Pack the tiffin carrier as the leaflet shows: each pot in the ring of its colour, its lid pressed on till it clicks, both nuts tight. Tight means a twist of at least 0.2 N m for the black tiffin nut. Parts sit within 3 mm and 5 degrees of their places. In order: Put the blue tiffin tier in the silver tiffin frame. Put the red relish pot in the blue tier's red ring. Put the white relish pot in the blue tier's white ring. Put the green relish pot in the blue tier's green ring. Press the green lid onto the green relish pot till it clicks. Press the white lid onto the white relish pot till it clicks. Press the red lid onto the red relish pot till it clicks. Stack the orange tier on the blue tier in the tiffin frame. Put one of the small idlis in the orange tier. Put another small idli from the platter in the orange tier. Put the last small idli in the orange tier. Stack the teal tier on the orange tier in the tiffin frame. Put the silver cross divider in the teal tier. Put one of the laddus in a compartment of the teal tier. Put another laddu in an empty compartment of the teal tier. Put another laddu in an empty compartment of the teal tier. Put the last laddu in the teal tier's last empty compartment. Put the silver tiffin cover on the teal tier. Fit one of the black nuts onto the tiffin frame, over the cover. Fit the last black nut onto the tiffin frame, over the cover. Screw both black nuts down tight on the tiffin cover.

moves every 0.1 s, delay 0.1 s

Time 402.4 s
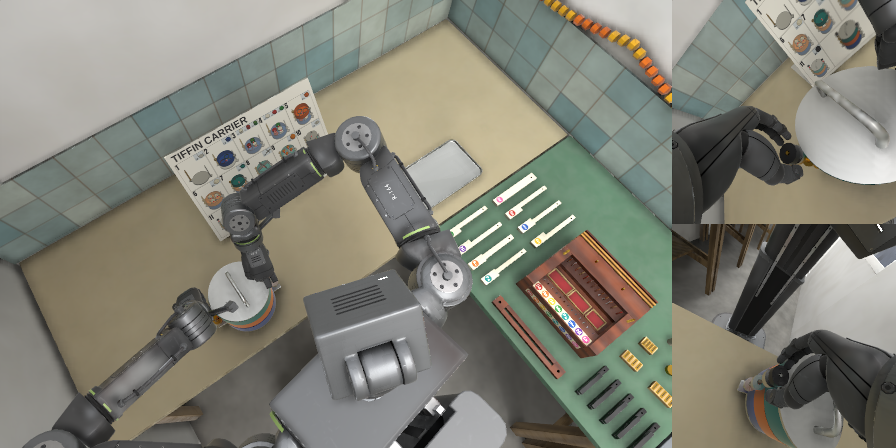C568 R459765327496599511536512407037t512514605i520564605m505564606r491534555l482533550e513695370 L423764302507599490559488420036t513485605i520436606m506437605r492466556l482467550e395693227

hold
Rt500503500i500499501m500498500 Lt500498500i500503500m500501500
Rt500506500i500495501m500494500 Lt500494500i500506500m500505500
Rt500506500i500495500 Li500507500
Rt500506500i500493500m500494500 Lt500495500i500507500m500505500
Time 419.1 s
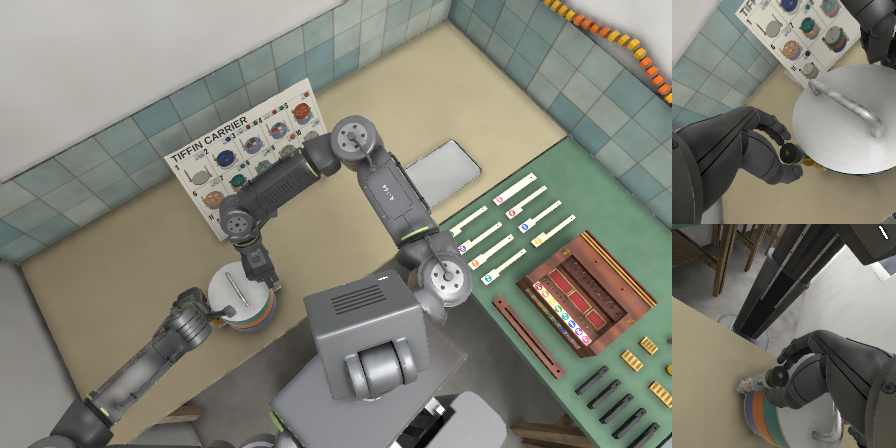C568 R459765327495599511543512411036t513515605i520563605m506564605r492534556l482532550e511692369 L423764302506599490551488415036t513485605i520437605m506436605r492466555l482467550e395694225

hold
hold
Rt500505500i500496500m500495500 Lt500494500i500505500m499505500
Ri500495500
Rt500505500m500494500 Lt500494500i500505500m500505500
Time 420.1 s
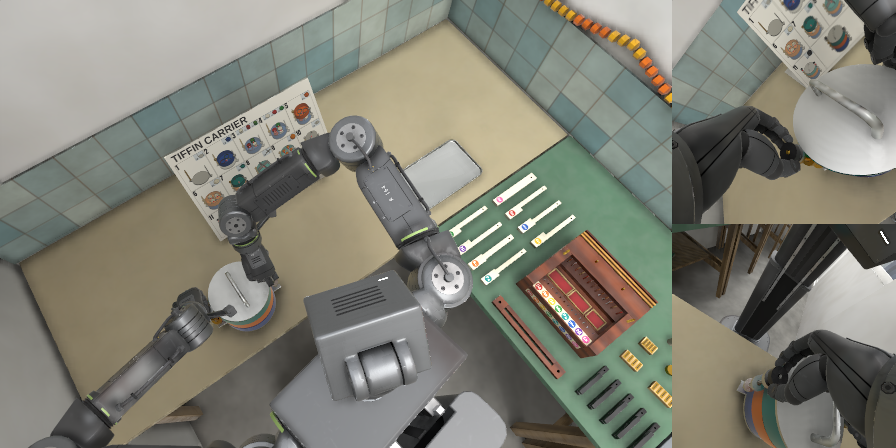C568 R459765327495599511544512411023t513522605i520557605m505557606r492534556l482532550e511692369 L423764302506599490552488415022t513479604i520444605m505443606r492466555l482467550e395694225

Rt501510497i499496499m499492498r500500497l500500498 Lt501486496i499506498m500506497l501500498
Ri500495499l501500498 Lr500500497l501499498
R501500500500502500500t500510498m500493498l501500498 L501499500500501500500t501487497l501499498
R501500500500507500500r500500498l501501498 L501499500500506500500t501488497r500500498
R501500500501514500500r500500498 L501499500500512500500r500500498l500500498
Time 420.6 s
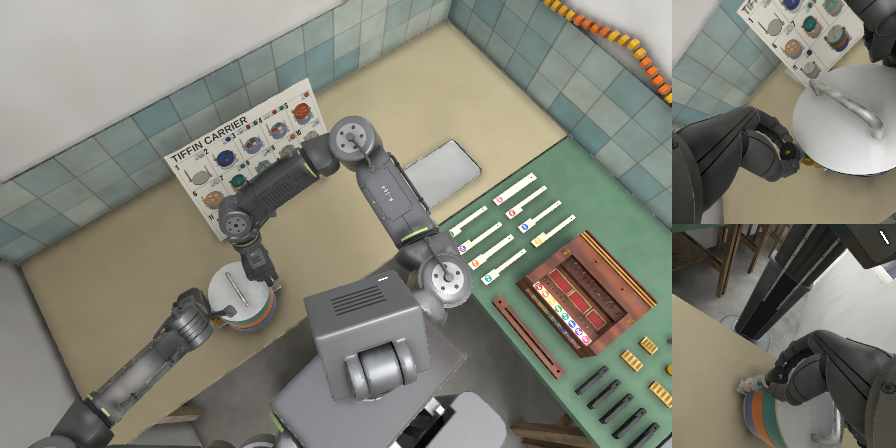C568 R459765327495599511543512411021t513523604i520556605m505556606r492534553l483533548e511692369 L423764302506599490551488415021t513477604i520444605m505444605r492466552l482466547e395694225

R501500500501522501500i499495499r500500498l500500498 L501499500500519500500
R501499500500529501500t501511497r500500498l500500498 L502499500500525500500r500500498l500500498
R501499500500536501500m500492497r500500498e519493508 L502499500500531500500e501491491
R500500500500541500500r500500498l500500498 L502499500500535500500i499506499r500499498l500500498
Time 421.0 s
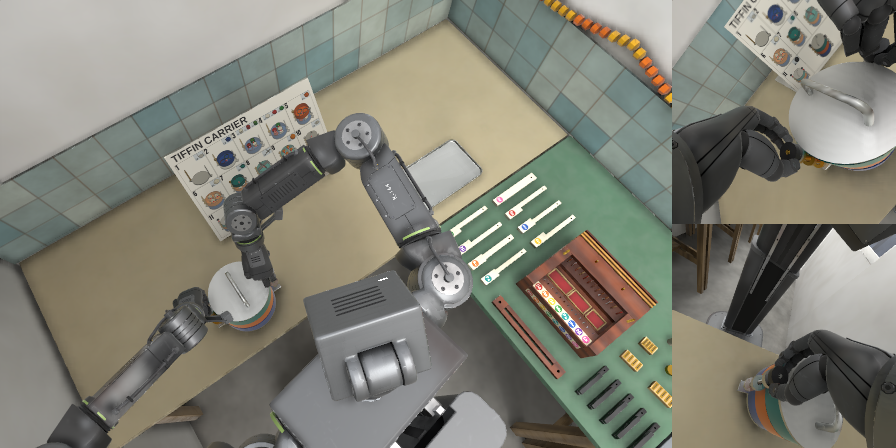C568 R459765327498599512519513403021t512523604i520556605m505556606r492534550l482533545e516691371 L423764302504599488531488406021t513477604i520444605m505444605r492466550l482466545e396692222

R500500500500544500500 L502499500500538500500
R500500500500545500500e518484505 L502499500500539500500
R501499500500546501500r500501499l500501499 L502499500500540500500
R501499501500546501500 L501499500501540500500r500499499l500499499
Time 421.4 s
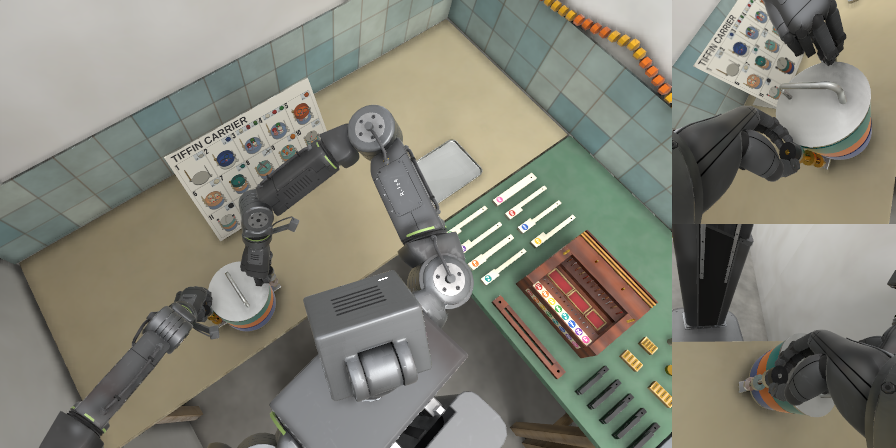C568 R459765327505599513471513405021t512523604i520556605m505556605r492534549l482533544e522686373 L423764302498599487490487401021t513477604i520444605m505444605r492465548l482466543e396688221

R501499501499545501500e510478499 L501499500501539500500
R501499500499543501500e508485499 L502499500501537500500
R501499500499539501500m500493498r499501499l500501500e508497501 L502499500500534500500
R501499500500535501500e511510505 L502499500500532500500
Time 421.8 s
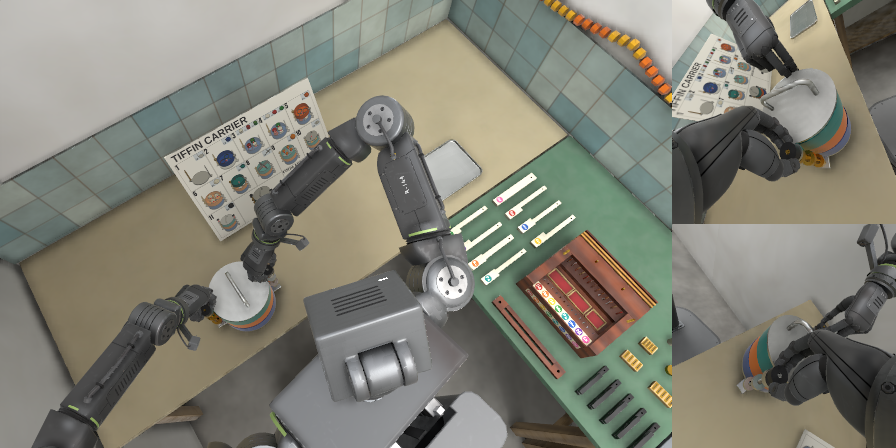C568 R459765327509599509429513431021t513523604i520556605m505556605r492535548l482534543e525680373 L423764302493599490449488415020t513477604i520444605m505444605r492465547l482465543e396688223

R501500500500533500500 L502499500500530500500
R501500500500535500500 L502499500500530500500
R501500501500539501500 L502499500500533500500
R500499501500542501500 L502499500500537500500
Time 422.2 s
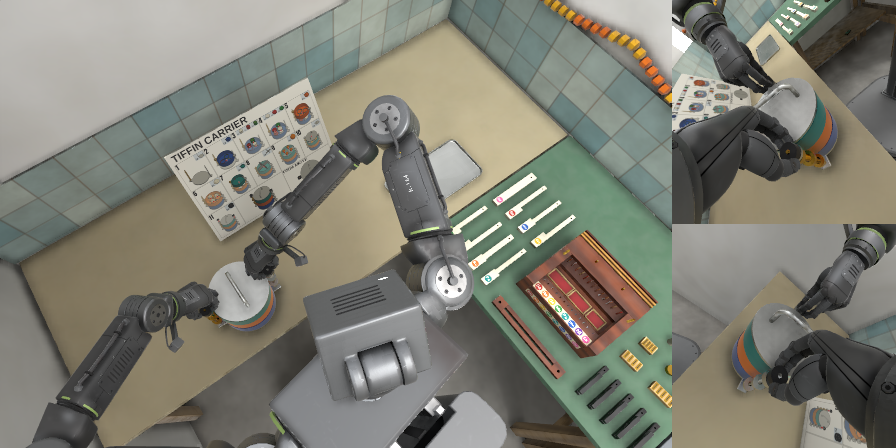C568 R459765327513599505408513463021t512523604i520556605m506556606r491535547l482535543e528685374 L423764302490599492423488437020t514477604i520444605m505444605r492465547l482465543e395691226

R501499501500545501500 L502499500500539500500e500508521
R501499501500546501500 L502499499500540500500t498488497m500504499r500499499
R501499501500546501500e482513495 L502499499500539500500
R501499501501544501500 L502499499500538500500e503502527
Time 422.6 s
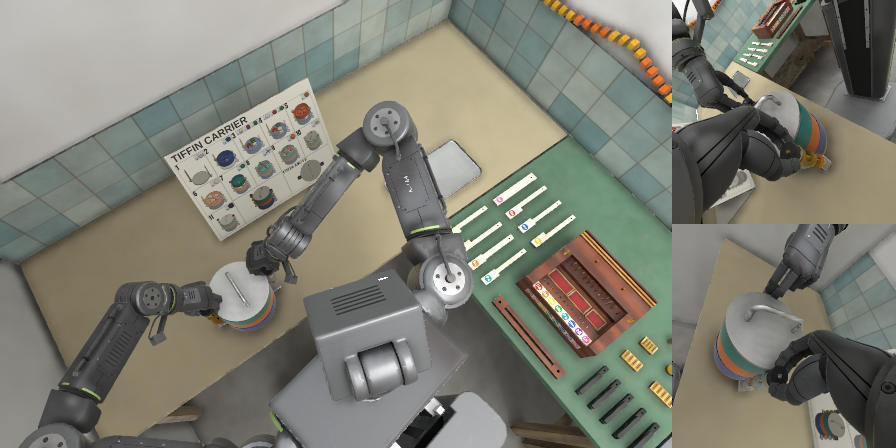C568 R459765327513599498402513511021t513523604i520556605m506556606r491535547l482535543e526691375 L423764302488599497404488475021t513477604i520444605m505444605r492464547l482465542e396694232

R501499500501539501500e475499492 L502499500500534501500
R501499500500533500500e474489490 L501499500500529501500
R501499500500526500500e475481489 L502499500500523501500
R501500500500519500500e480483490 L502499500499516501500e503494515
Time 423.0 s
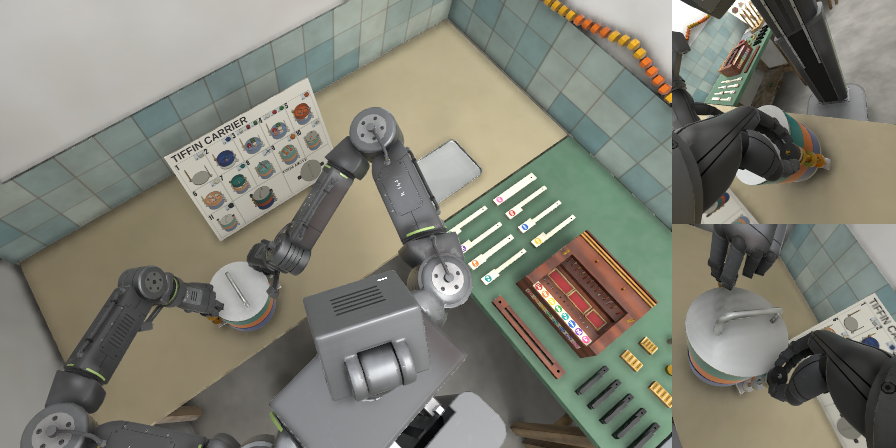C568 R459765327511599494415512552021t512522604i520555605m506556606r491535547l482535543e518689372 L423764302488599502401488512021t513477605i520444605m505444605r492464547l482465542e396694239

hold
L502499500500504501500
Rt503512497m500494498r500501499
hold
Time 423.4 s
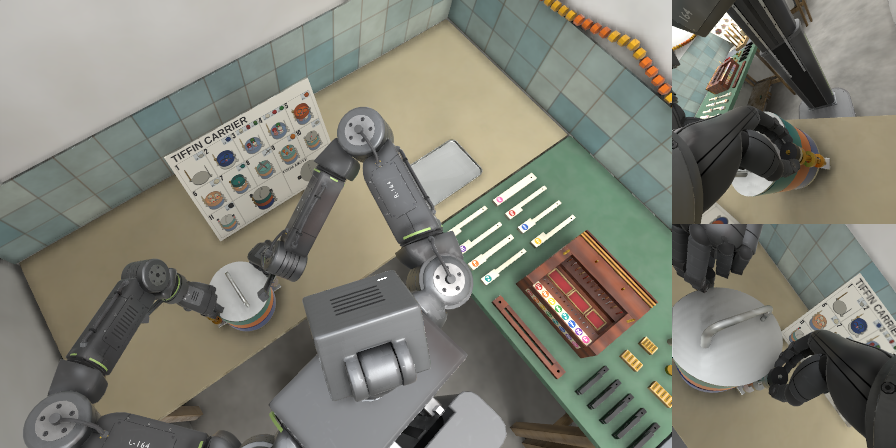C568 R458765327510599492423512562021t512522604i520555605m506556606r491535547l482535543e515686370 L423764302488599503403488523021t513478605i520444605m505444605r492464547l482465542e397692241

hold
Rt502507498i499497499m500497499 Lt499492498i500503499m500502499
Rt500501500i500499500m500499500e498495498 Lt500499500i500501500m500501500
R502499500t500499500i500501500m500501500 Lt500501500i500499500m500499500
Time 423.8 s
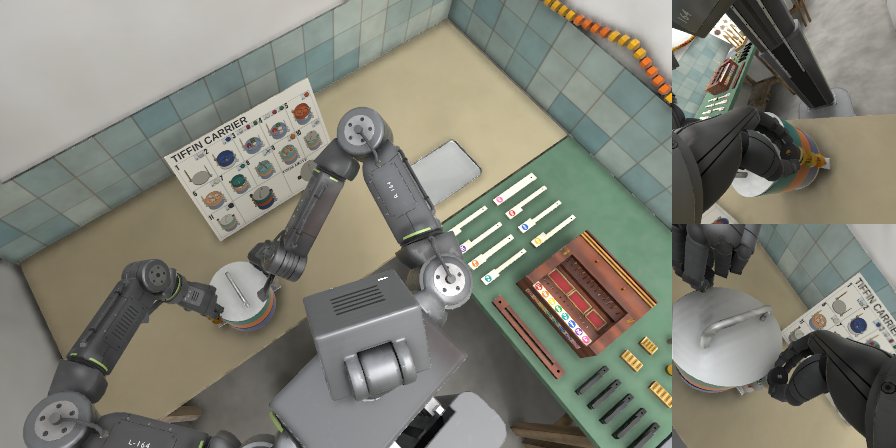C568 R458765327510599493423512562021t512521604i520555605m506556606r491536547l482535543e515686370 L423764302488599503404488523021t513478605i520444605m505444605r492464547l482465542e397692241

R502499500t500499500i500502500m500502500 L501499500t500501500i500498500m500498500
Rt500499500i500502500m500502500 Lt499501500i500497500m500497500
Rt500498500i500503500m500503500 Lt500502500i500497500m500497500
Rt500494500i500506500m500507500r500500501l500499502 Lt500506500i500494500m500494500r500501502l500501502
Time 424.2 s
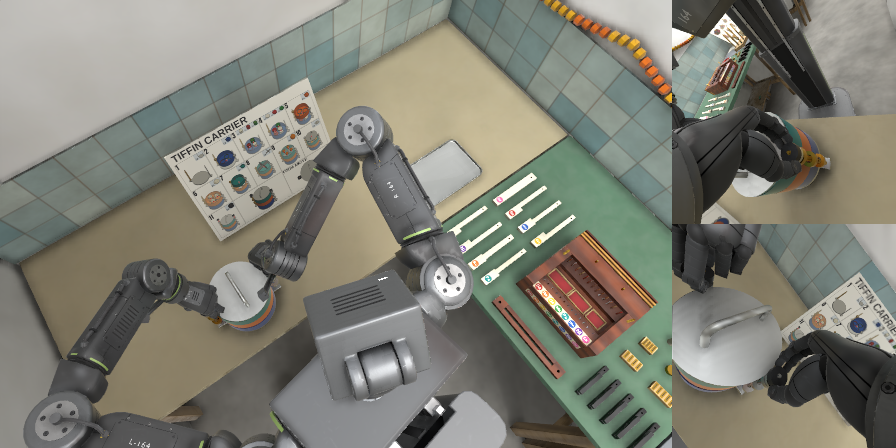C568 R459765327510599492423512562026t512520604i520557605m506558606r491536547l482535543e515685370 L423764302488599503404487523026t513481605i520442606m505442605r492464547l482465542e397692241

Rt500495500m500505500r500500503l501498503 Lt500505500r500501503l500501504
Rr500497504l501498505 Lr500502506
Rr500498505l500500503 Lt500501500r500500504l501501505
Rt501500500r500499502l500500502 Lr500500502
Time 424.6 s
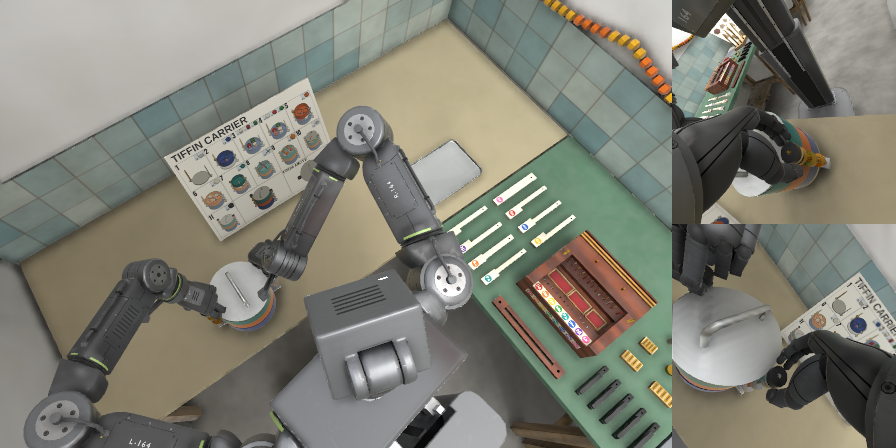C568 R459765327510599492423512562036t512515604i520563605m506563606r491534550l482533547e515685370 L423764302488599503404487523036t513485605i520437606m505437605r492466551l481466546e397692241

Rr500500502l500500501 Lr500500502
R501499500500498500500r500499502l500500501 L501499499500499500500l500500501
R501499499500494500500l500500501 L501499500500495500500l500500501
R501498499500487500500m499500499r500500502l501500501e507494502 L501498500500489500500r500500502
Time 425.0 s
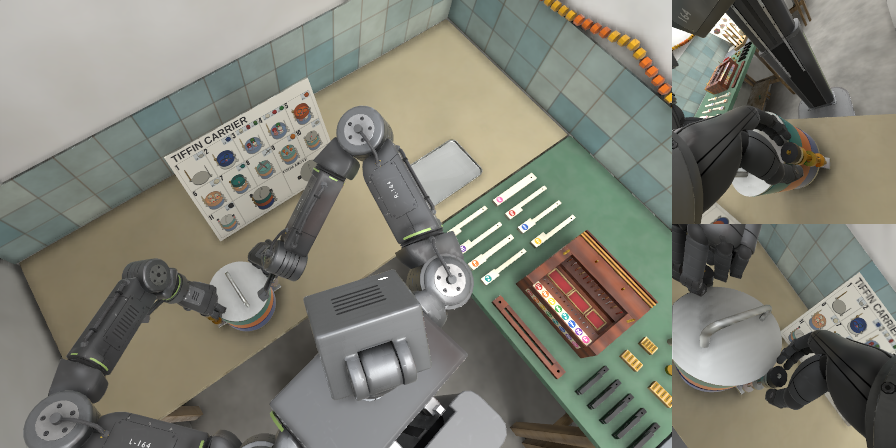C568 R459765327510599492422512561036t513515604i520563605m506563606r491533554l482533548e515685370 L423764302488599503403487522036t513486605i520436606m505437605r492466554l482467549e397692241

R501498499500479500500 L501498500500482500500e499496493
R501499499500471500500l501500501 L501499499500476500500r500501501
R501499499500464500500 L501499499500469500500
R501499499500457500500e518487504 L501499500500463500500
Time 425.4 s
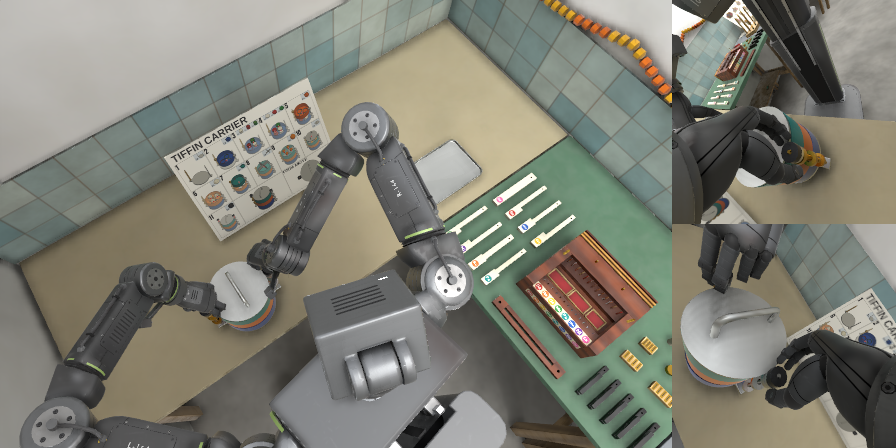C568 R459764327512599495409513540036t513515604i520563605m505563605r491534555l482533550e520682371 L423764302487599500401487502036t513486605i520436606m505437605r492466555l482467550e396691237

R501499499500451500500 L501499500500459500500
R501499499500447500500e516489503 L501499500501456500500
R501499499499445500500e515499504 L501500500501454500500e499489479
R500499500499447501500e513509506 L501499500501455499500
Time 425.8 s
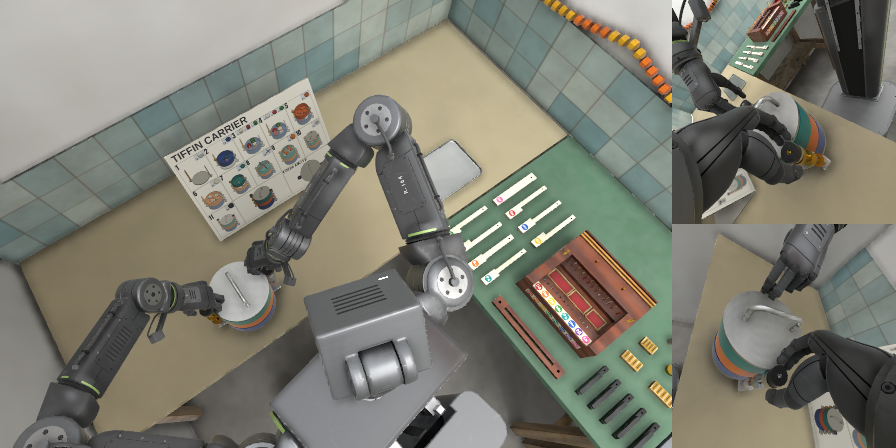C568 R459765327514599503402514487036t513515604i520563605m505563605r491534555l482533550e525679372 L423764302488599494411487457036t513486605i520436606m505437605r492466555l482467550e396689229

R500498500499453502500e509516506 L501499500501460499500e501493483
R500498499499457502500 L501499500501464499500e500499484
R501499499499458501500 L501499500501465500500e500504486
R501500499499455500500 L501499500500463500500e500505488
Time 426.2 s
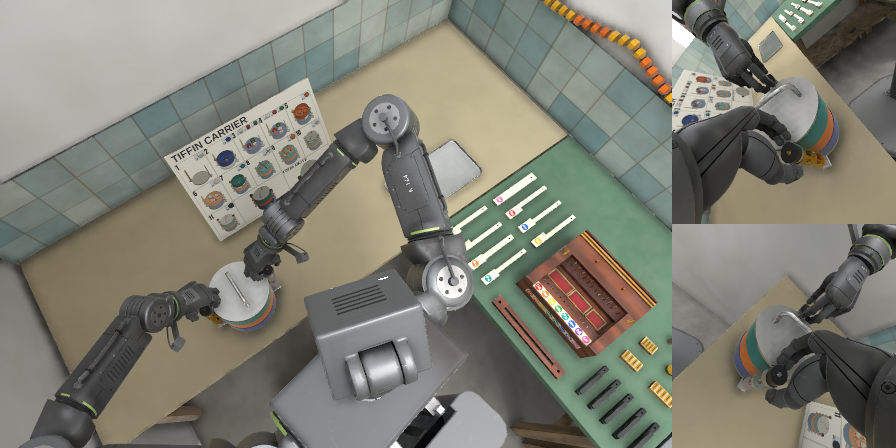C568 R459764327510599509422513438036t513515604i520563605m505563605r491534555l482533550e527683374 L423764302492599490439487422036t513486605i520436606m505437605r492466555l482467550e396687224

R501499498499450500500 L501499500500458500500e499509487
R501499498499446500500 L501499500501455500500
R502499498499444500500 L501499500501453500500
R502500499499445500500 L500499500501454500500
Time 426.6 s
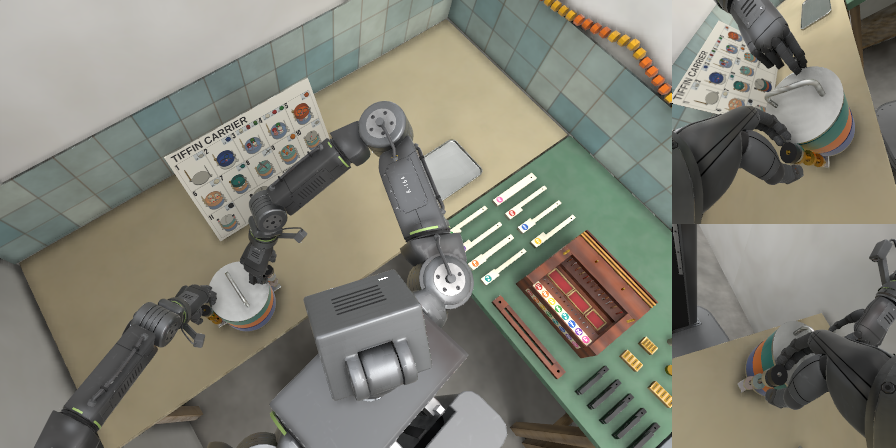C568 R459764327505599512467513407036t513515604i520563605m505563605r491534555l482533550e523691374 L423764302497599487480487403036t513486605i520436606m505437605r492466555l482467550e396690220

R502499499499448500500e472510490 L500499500501456500500
R502499499499453500500 L500499501502461500500
R501500499500460500500 L501499500501466500500
R501500499500467500500e477496489 L501500500501472500500e499505512
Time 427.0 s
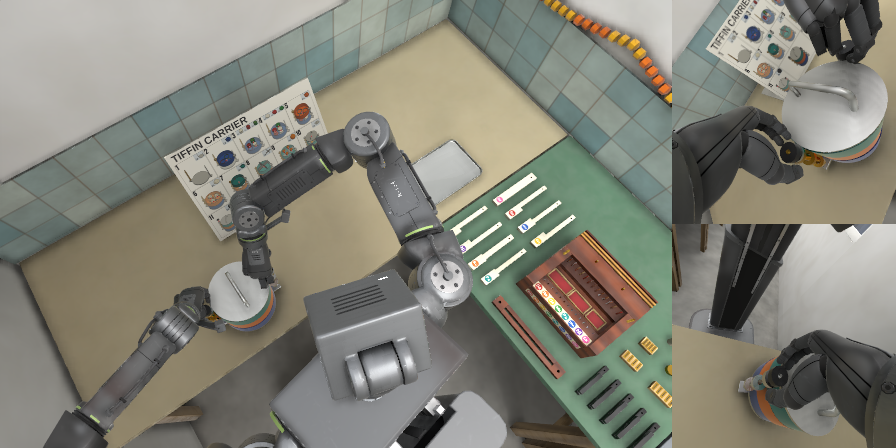C568 R459764327497599512523512403036t513515604i520563605m505563605r491534555l482533550e515695371 L423764302503599488527488405036t513486605i520436606m505437605r492466555l482467550e395694221

R501501500500474500500e481489490 L501500500500478501500
R502500500501482500500e484486491 L501500500500485501500
R501500500501490500500 L502500500500491500500
hold
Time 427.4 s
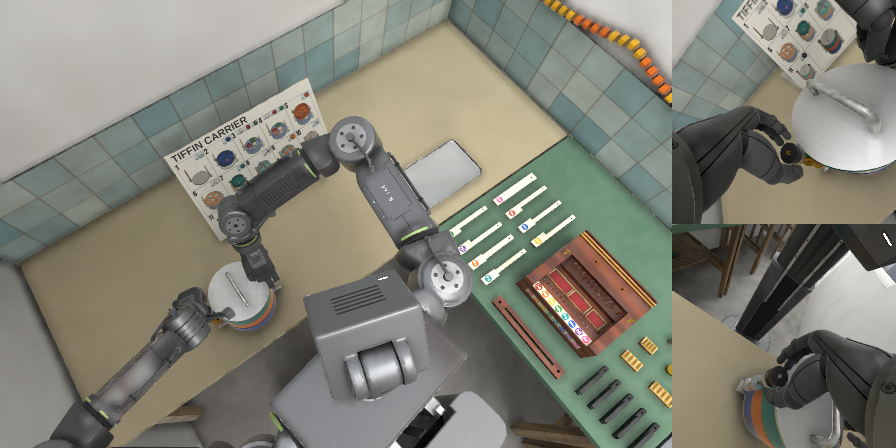C568 R459765327494599511549512414036t513515604i520563605m505563605r491534555l482533550e510691368 L423764302506599489549488414036t513486605i520436606m505437605r492466555l482467550e395694225

hold
hold
hold
Rt500505500i500495500m500496500 Lt500494500i500505500m500504500
Li500506500m500505500
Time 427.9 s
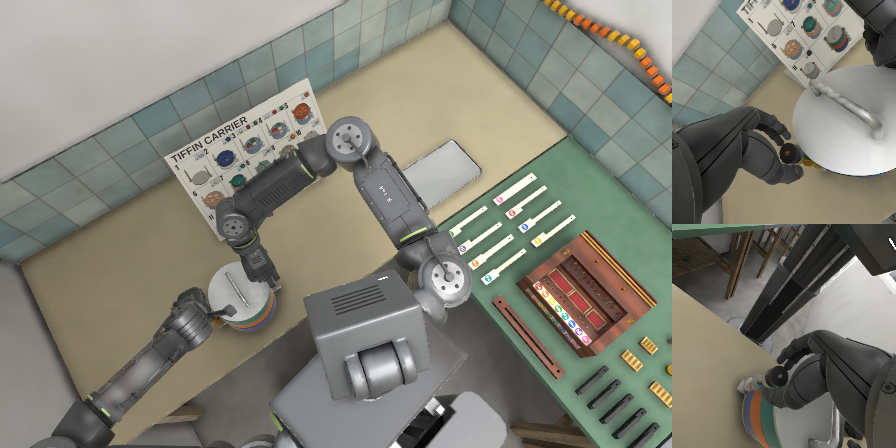C568 R459765327494599511551512415034t513516604i520562605m505562605r491534555l482533550e509691368 L423764302506599490551488415034t513484605i520438606m505437605r492466555l482467550e395695225

Rt500505500i500495500m500496500 Lt499494500i500506500m500505500
Rt500504500i500495500m500496500 Lt499494500i500506500m500505500
Rt500504500i500495500m500496500 Lt500494500i500506500m500505500
Rt500504500i499499500m500496500 Lt500499500i500506500m500503500
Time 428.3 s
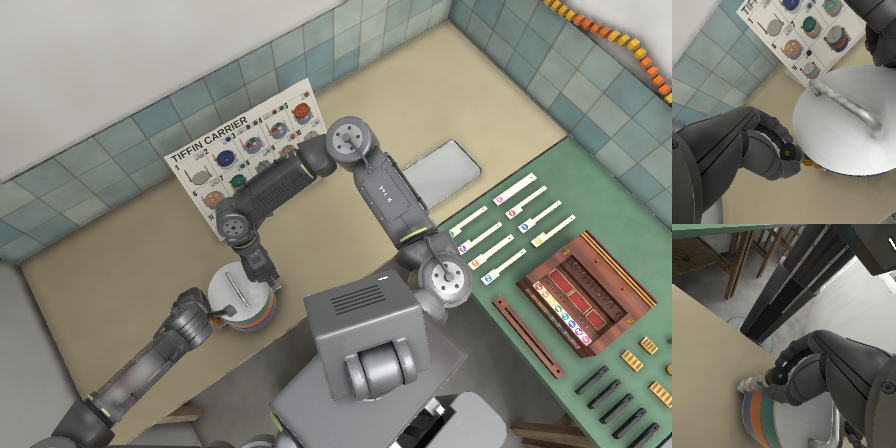C568 R459765327494599511551512415023t513521605i521557606m505558605r491534555l482533550e509691368 L423764302506599490551488415022t513478605i520444606m505443606r492466555l482467550e395695225

Rt500502500i499498500m501500500 Lt500495498i499503499m500502499
Rt500506498i499496499m500498499r500500499l500500499 Lt501490497i499504498m500504498r500499498l500500498
Rt500510497i499493498m500495498r500500497l500500498 Lt501485496i499506498m500505498r500500497
Rt501511497i499492498 L501499499t501487496i499506498l501500498
R501500500500502500500t501511497i499492498m500494498l501500498 L501499499500502501500t501487496i499507498m500506498r500500498l501499498
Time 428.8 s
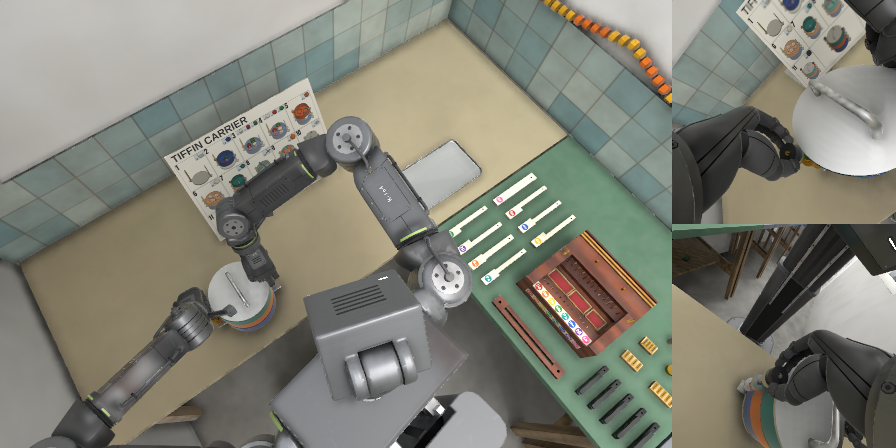C568 R459765327494599511551512415021t513523604i520556606m505557605r492534553l482533548e509691368 L423764302506599490551488415020t513477605i520445606m505444605r492466553l482467548e395695225

R501499500500507500500r500500498l501500498 L501499499500506501500r500500498
R501499500500514500500t500511497r500500498 L501499500500512500500r500500498l500500498
R501499500500522500500r500500498l500500498e510497505 L501499500500519500500
R501499499500530501500 L501499500500526500500t499488497r500500498l500500498
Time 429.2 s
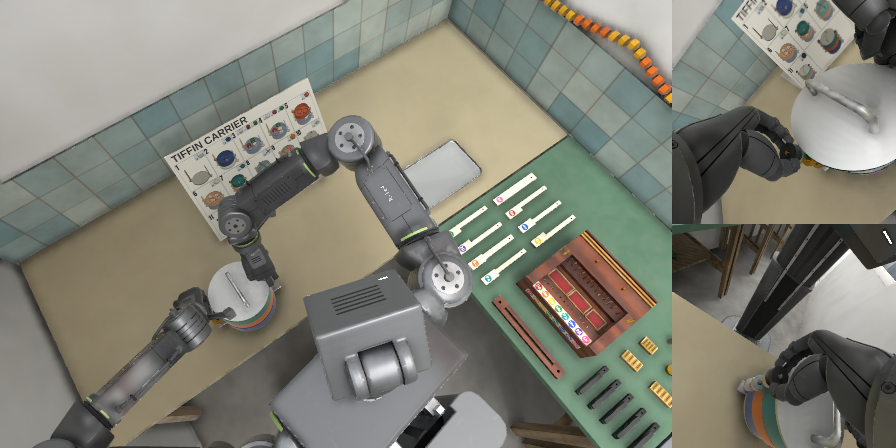C568 R459765327496599511540512409021t512523604i520556606m505557605r492533551l482533546e511691369 L423764302505599489541488410020t514477604i521445605m505444605r492466551l482467546e395694223

R500499499500537501500t502511497r500500498l500500498 L501499499500532500500
R500499499500543501500e522490508 L501499500500536500500e500489492
R500499500500546500500 L501499500500538500500r499499498l500499499
R500499500500547500500 L501499500500539500500
